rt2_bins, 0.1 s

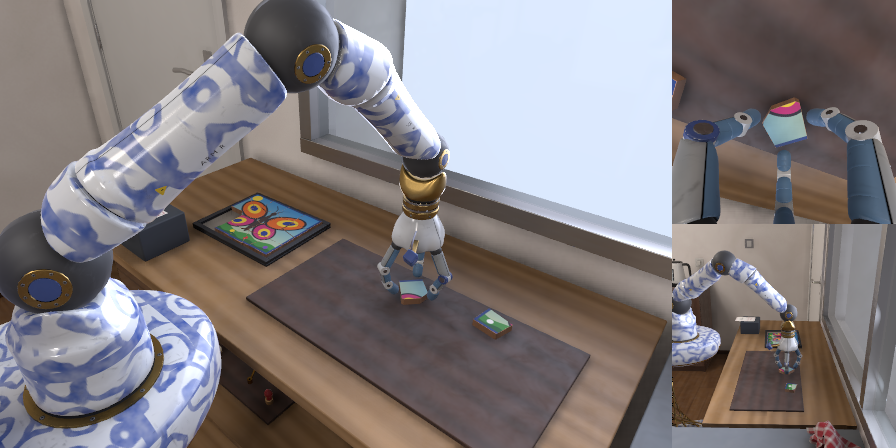R 561 -138 33, 1 0 -100, 8 100 0, 61, tips 0 -38 147, 33 19 146, -33 19 146. Base. Camera -54 -512 576, 64 58 -51, 67 -74 -2

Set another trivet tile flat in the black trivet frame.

0 128 128 126 128 128 128 155 128 132 128 125 126 128 131 126 128 128 128 128
